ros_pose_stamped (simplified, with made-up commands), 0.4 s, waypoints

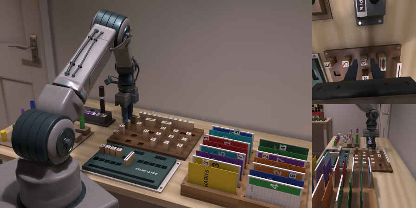R 578 342 858, 0 0 -100, 92 39 0, 31. Base. Camera -271 -719 1532, 63 66 -41, 73 -69 1
pose: {position: {x: 0.5775, y: 0.3420, z: 0.8578}, orientation: {x: 0.551, y: 0.835, z: 0.000, w: 0.001}}
gripper: {position: 0.0309}
base: {forward: 0.0000, left: 0.0000, turn_left: 0.000}

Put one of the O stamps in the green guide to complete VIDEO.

pose: {position: {x: 0.5780, y: 0.3414, z: 0.8372}, orientation: {x: 0.551, y: 0.835, z: 0.001, w: 0.000}}
base: {forward: -0.0001, left: 0.0000, turn_left: 0.000}
